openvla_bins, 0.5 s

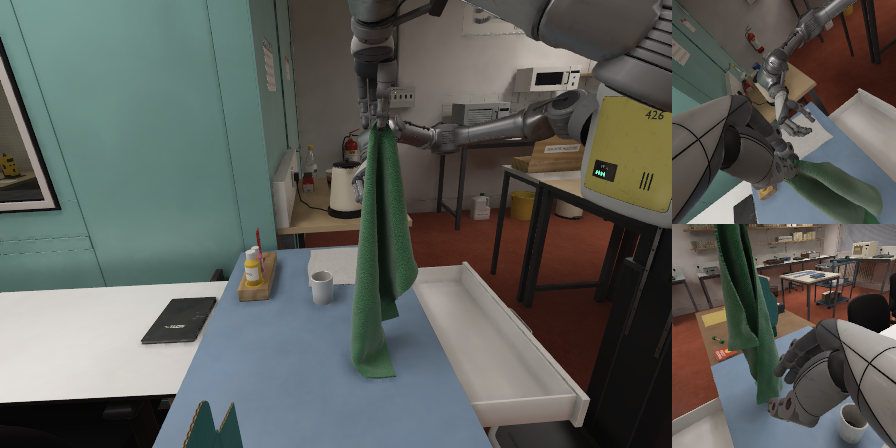R 126 -56 896, 42 88 -20, -73 20 -66, 26, tips 15 29 134, 25 71 135, 6 72 135, -11 72 131. L 81 -186 618, 4 93 37, -4 37 -93, 0, tips 17 -42 135, 25 -54 135, 6 -54 136, -11 -51 132. Base. Camera 1381, -4 -93 -36

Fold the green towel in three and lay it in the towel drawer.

107 155 57 103 139 76 64 128 126 128 127 129 128 128 128 128 128 128 128 128 128 128 128 128 128 0 128 128 128 128 128 128 128 128 128 128 128 128 128 128 128
